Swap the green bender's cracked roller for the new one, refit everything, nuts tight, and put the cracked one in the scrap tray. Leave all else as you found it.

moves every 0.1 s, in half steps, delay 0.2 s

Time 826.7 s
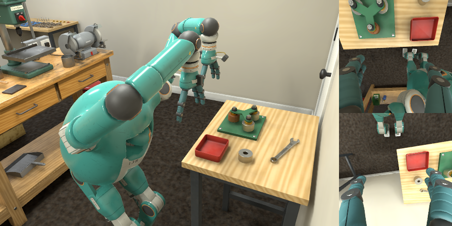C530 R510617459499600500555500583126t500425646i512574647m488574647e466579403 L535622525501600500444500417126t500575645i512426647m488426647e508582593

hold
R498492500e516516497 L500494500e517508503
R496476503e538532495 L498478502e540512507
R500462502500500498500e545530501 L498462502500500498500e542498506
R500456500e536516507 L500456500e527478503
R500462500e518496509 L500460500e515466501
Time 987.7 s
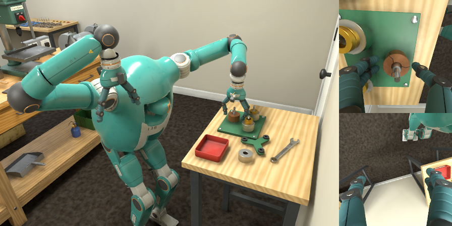C530 R451607446500600500568500573126t500425646i512574647m488574647e388584429 L568671536500600500413500549071t500545646i512457647m488457647e578606610

Lt500493500i500508500m500508500
Lt500489500i500512500m500512500
Lt500489500i500512500m500512500
Lt500496500i500502500m500502500
Lt500494498i500502499m500503499
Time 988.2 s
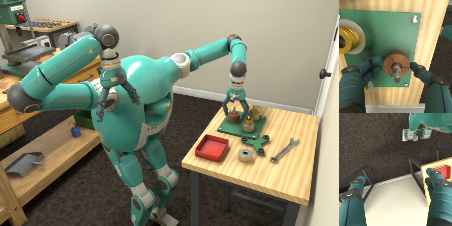C530 R451607446500600500568500573126t500425646i512574647m488574647e388584429 L568672536500600500413500549056t500538646i512464647m488464647e578606610

Lt500485496i500509498m500509498
Lt500475493i500517496m500517496
Lt500474492i500517496m500517496
Lt500471491i500521495m500520495
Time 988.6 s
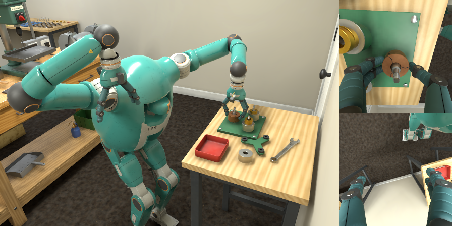C530 R451607446500600500568500573126t500425646i512574647m488574647e388584429 L568672536500600500413500550049t500535645i512469646m488469646e578606610

hold
hold
L502484498
L502470498
L502456498
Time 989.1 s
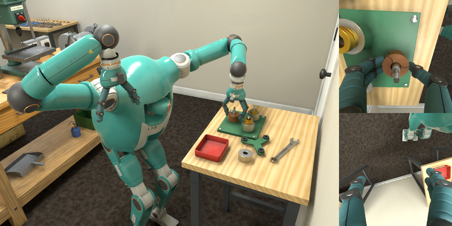C530 R451607446500600500568500573126t500425646i512574647m488574647e388584429 L568672536500600500413500550047t500534645i512470646m488470646e578606610

L502448498
L502446498
L502446498
L502442498
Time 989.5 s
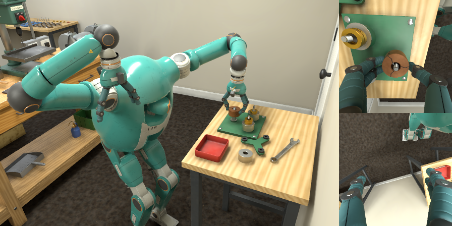C530 R451607446500600500568500573126t500425646i512574647m488574647e388584429 L568663536500600500413500549047t500534645i512469646m488470646e578604610

L502446500
L513458495
L531474490
L555486479
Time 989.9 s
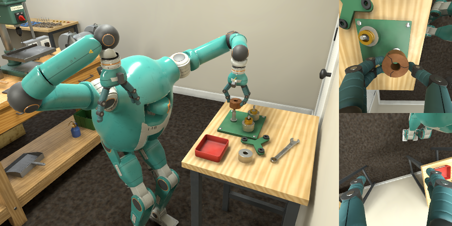C530 R451607446500600500568500573126t500425646i512574647m488574647e388584429 L569652536500600500413500549047t500533645i512469647m488470646e577601610

L576498473e511504473
L590506470500500500500
L597510467t500473491i500520494
L597522467
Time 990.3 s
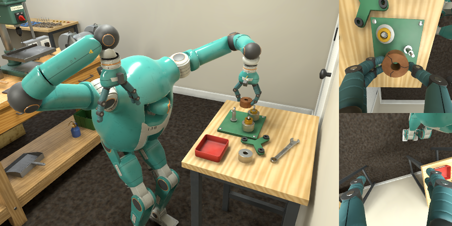C530 R451607446499600500568500573126t500425646i512574647m488574647e388584429 L582651531500600500413500549047t500533645i512469647m488470646e579602606

L594538468
L586554471
L580562472
L574560473
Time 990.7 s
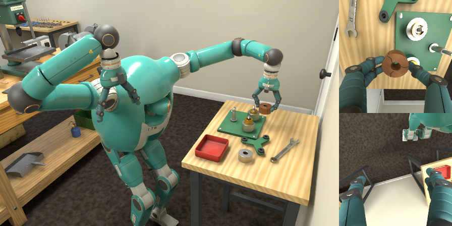C530 R451607446500600500568500573126t500425646i512574647m488574647e388585429 L603657524500600500413499549047t500533645i512469646m488470646e583607597

L567554477
L550540482
L530526488
L515510495
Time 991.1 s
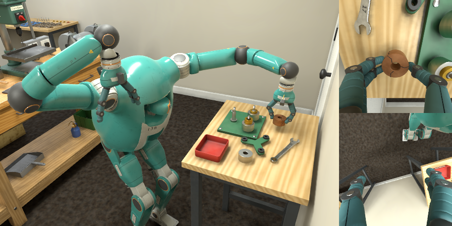C530 R451607446500600500568500573126t500425646i512574647m488574647e388585429 L619670518500600501413499549047t500533645i512469646m488470647e586614586

hold
hold
hold
hold
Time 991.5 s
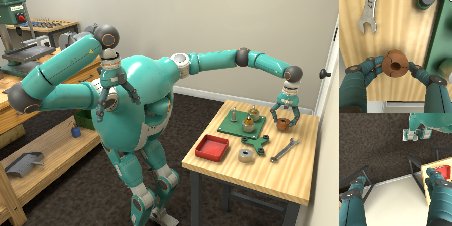C530 R451607446500600500568500573126t500425646i512574647m488574647e388585429 L622673517500600500413500549047t500533645i512469646m488470647e586616583

hold
L498496498
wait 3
L500506500
L500516502e499500504
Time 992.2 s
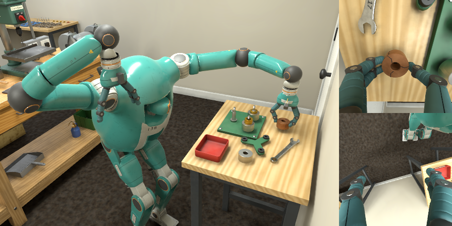C530 R451607446499600500568500573126t500425646i512574647m488574647e388585429 L622673517500600500413500549047t500533645i512469646m488470647e586616583

L498518502e500500502
L500510500
hold
L500498500
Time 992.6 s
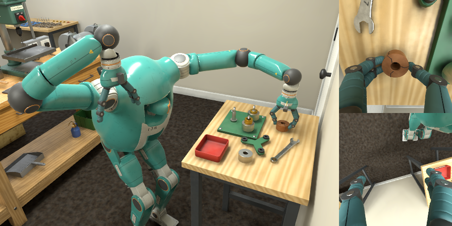C530 R451607446499600500568500573126t500425646i512574647m488574647e388585429 L622677517500600500413500549047t500533645i512469646m488470647e586616583

hold
hold
L500500500t500480495i500516496m500515496
Lt500493499i500506499m500505499
Lt500501500i500499500m500499500
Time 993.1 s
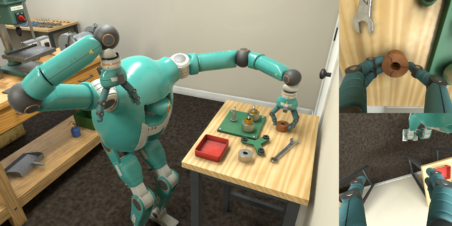C530 R451607446500600500568500573126t500425646i512574647m488574647e388585429 L622677517500600500413500549047t500533645i512469646m488470647e586617583

Lt500502500i500498500m500498500
Lt500502500i500496500m500496500
Lt500503500i500496500m500496500
Lt500508500i500491500m500490500
hold
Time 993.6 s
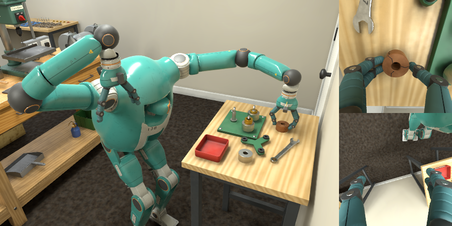C530 R451607446500600500568500573126t500425646i512574647m488574647e388585429 L622677517500600500413500549052t500537646i512467647m488468647e586617584

Lt500504500m500494500
hold
L500498500
L500488500
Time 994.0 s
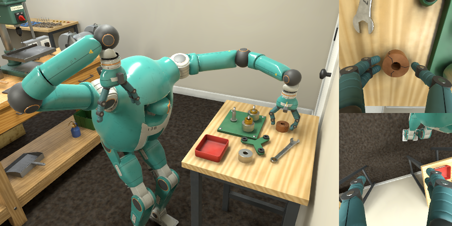C530 R451607446499600500568500573126t500425646i512574647m488574647e388585429 L622677517500600500413500549068t500543646i512459647m488459647e586617583

L500478500
L498472500
L498474500
L500484500
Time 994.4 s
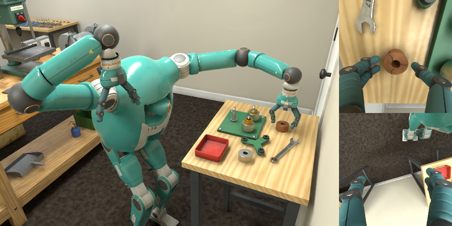C530 R451607446500600500568500573126t500425646i512574647m488574647e388585429 L622674517500600500413500549068t500543646i512458646m488459647e586616583

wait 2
L500500500
L500498500t500502500i500498500m500498500
L498486498
L493476493m500498500
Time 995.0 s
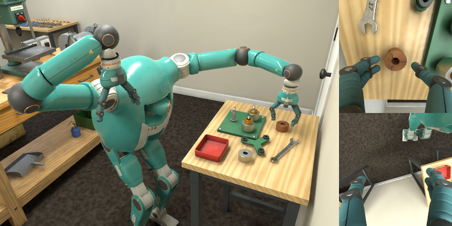C530 R451607446500600500568500573126t500425646i512574647m488574647e388585429 L622671517500600500413500549068t500543646i512458646m488459647e586615583

L480478481
L465486466500502500500
L445496449
L431500436500504500500
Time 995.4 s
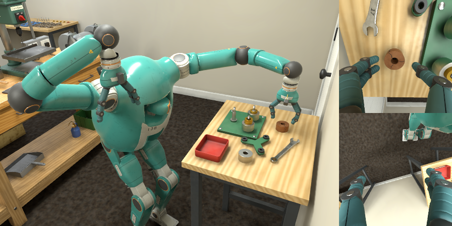C530 R451607446500600500568500573126t500425646i512574647m488574647e388585429 L620667516500600500413500549071t500545646i512457646m488457647e586613583

L423502427
L420502426500504500500
L420504426e495500442
L420502426500502500500
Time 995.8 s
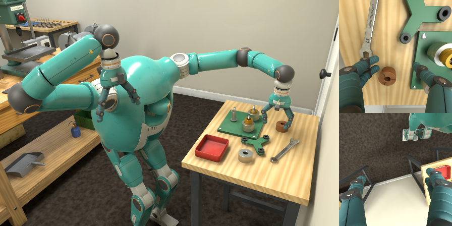C530 R451607446499600500568500573126t500425646i512574647m488574647e388585429 L605667503501600500414500551071t500545646i512457646m488457647e586614575

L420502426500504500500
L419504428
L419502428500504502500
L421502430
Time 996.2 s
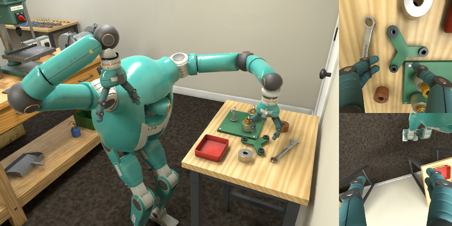C530 R451607446499600500568500573126t500425646i512574647m488574647e388585429 L588667487501600500415500553071t500545646i512457646m488457647e584614561

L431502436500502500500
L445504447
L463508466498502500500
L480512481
